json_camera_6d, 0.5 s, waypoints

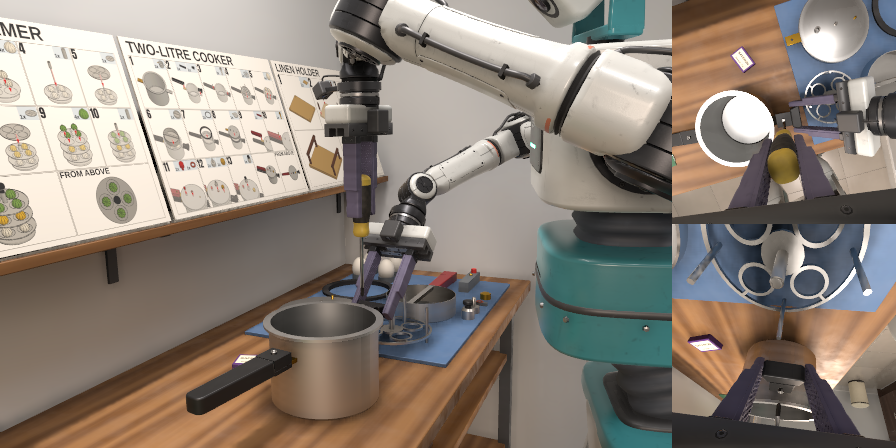R 63 146 1020, -37 81 -47, 84 7 -54, 53. L 41 -25 961, 2 99 17, 59 -15 80, 29. Base. Camera 412, -3 -99 -16
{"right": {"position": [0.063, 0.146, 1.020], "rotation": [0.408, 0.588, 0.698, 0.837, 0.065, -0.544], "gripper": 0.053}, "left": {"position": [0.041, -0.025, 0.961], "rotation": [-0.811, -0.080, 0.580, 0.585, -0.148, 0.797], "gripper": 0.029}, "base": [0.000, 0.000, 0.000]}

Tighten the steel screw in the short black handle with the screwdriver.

{"right": {"position": [0.064, 0.145, 1.021], "rotation": [0.402, 0.589, 0.701, 0.838, 0.073, -0.541], "gripper": 0.043}, "left": {"position": [0.041, -0.025, 0.961], "rotation": [-0.994, 0.008, 0.106, 0.103, -0.167, 0.980], "gripper": 0.000}, "base": [0.000, 0.000, 0.000]}
